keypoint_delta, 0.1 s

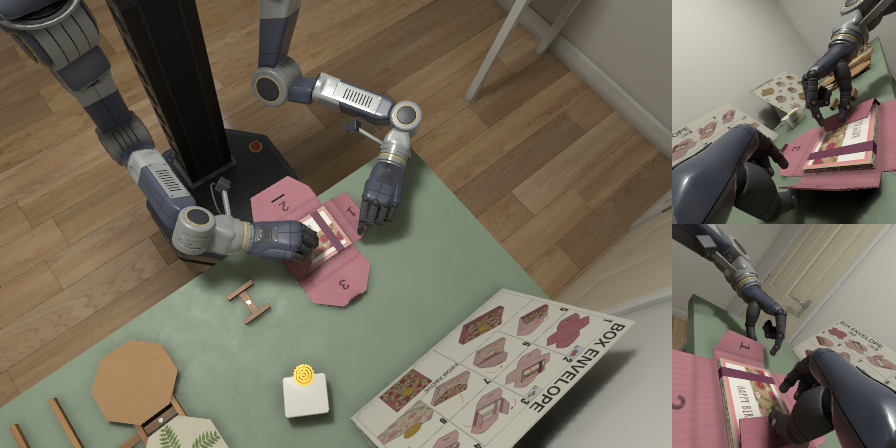R 15 949 337, 51 86 1, 86 -51 3, 13, tips 15 28 124, 15 68 125, 6 44 75, -10 41 66, -21 39 59. L 138 949 388, -18 82 -55, 25 58 78, 15, tips 15 -26 124, 15 -68 125, 6 -43 74, -10 -40 66, -22 -39 60. Base. Camera 985, 8 92 38, 100 -8 0

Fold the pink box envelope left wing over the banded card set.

R500511499477514500518490501t495476501i499500500m500500501r500500500l500500500 L494487494499497497501502504t499500500i500500500m500500500r500500500l500500500 B500500500
